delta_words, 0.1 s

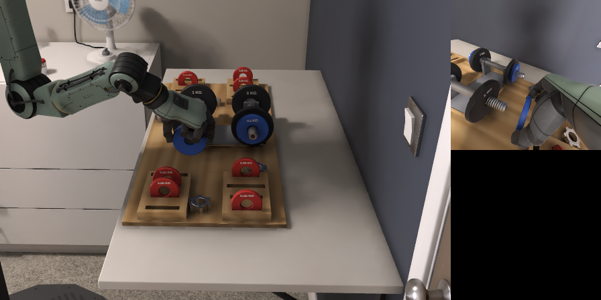R -86 629 1214, 0 93 36, 100 1 -1, 54, tips 19 6 149, 19 105 150, 8 54 76, -13 51 67. Base. Camera 738, 0 48 88, 100 -1 0

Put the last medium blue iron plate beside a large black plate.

R right 3 down 10 away 26 tipaway 0 close 15t503532497i503469497m500500500r500500500 B500500500
